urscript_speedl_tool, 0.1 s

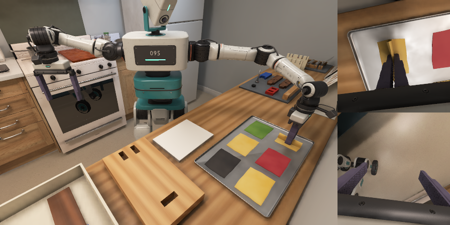R -482 368 698, 0 100 0, -100 0 2, 128. L 546 547 591, 0 100 -1, -77 0 -64, 4. Base. Camera 565, -1 55 84, 100 1 0

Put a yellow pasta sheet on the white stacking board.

speedl(in_tool([0.000, 0.000, 0.000, 0.00, 0.00, 0.00]), a=5) # right
rq_move(0) # right
speedl(in_tool([0.000, 0.000, 0.000, 0.00, 0.00, 0.00]), a=5) # left
rq_move(242) # left
set_base([0.000, 0.000, 0.00])
